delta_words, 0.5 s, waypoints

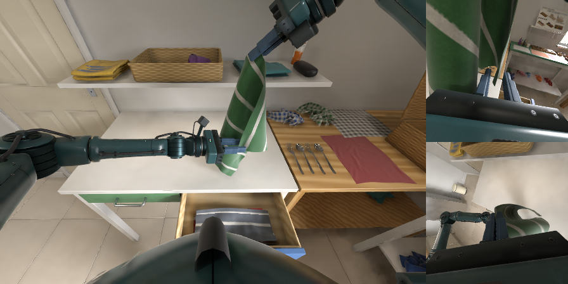R 102 97 413, -65 71 27, 71 45 54, 2. L 91 353 361, 97 15 17, 17 1 -98, 25. Base. Head 0 43. Camera 1404, 0 68 73, 100 0 0

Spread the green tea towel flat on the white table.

R right 0 tipaway 0 close 2 L right 0 close 25 B500500500 E501499
